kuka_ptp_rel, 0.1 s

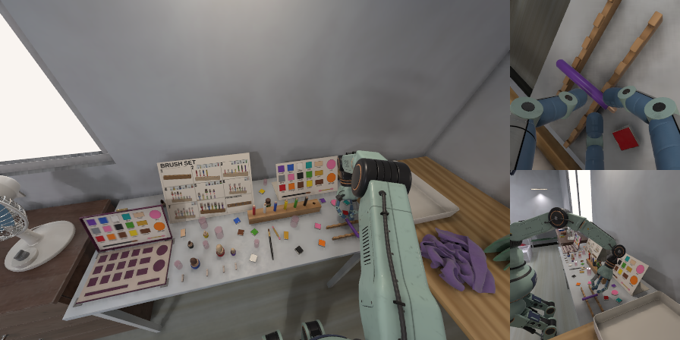R joints 29 59 60 -12 82 -26, 410 -324 41, -54 -1 -84, 84 0 -54, 20, tips 0 -18 146, 16 9 146, -16 9 147. Torso joints 255. Base. Camera 56 193 730, 73 -15 -67, -20 -98 0

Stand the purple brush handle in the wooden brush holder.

PTP_REL {A1 0.15, A2 0.58, A3 -0.36, A4 -0.07, A5 -0.26, A6 -0.07}
GRIP(19.6)
